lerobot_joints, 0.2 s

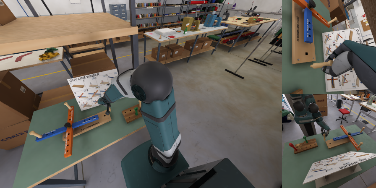R joints -23 12 127 0 -29, 514 185 162, 22 -22 -95, 70 71 0, 4, tips 15 32 124, 16 58 125, 7 44 63. Torso joints 651. Base. Head -25 47. Camera 12 139 753, 62 -29 -73, -43 -90 0
{"j1.pos": -22.5, "j2.pos": 11.9, "j3.pos": 127.3, "j4.pos": 0.2, "j5.pos": -28.8, "grip.pos": 4, "thumb_x.pos": 15.3, "thumb_y.pos": 31.9, "thumb_z.pos": 123.6, "index_x.pos": 15.9, "index_y.pos": 58.0, "index_z.pos": 124.9, "middle_x.pos": 6.8, "middle_y.pos": 44.2, "middle_z.pos": 63.3, "t1.pos": 651.4, "forward.pos": 0.0, "left.pos": 0.0, "turn_left.pos": 0.0, "pan.pos": -25.5, "tilt.pos": 46.7}

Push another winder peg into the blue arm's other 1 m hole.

{"j1.pos": -28.2, "j2.pos": 14.6, "j3.pos": 121.8, "j4.pos": 3.0, "j5.pos": -28.4, "grip.pos": 0, "thumb_x.pos": 16.1, "thumb_y.pos": 43.1, "thumb_z.pos": 120.2, "index_x.pos": 17.1, "index_y.pos": 47.9, "index_z.pos": 120.9, "middle_x.pos": 6.7, "middle_y.pos": 44.2, "middle_z.pos": 63.1, "t1.pos": 651.4, "forward.pos": 0.3, "left.pos": 0.0, "turn_left.pos": 0.0, "pan.pos": -25.4, "tilt.pos": 46.7}
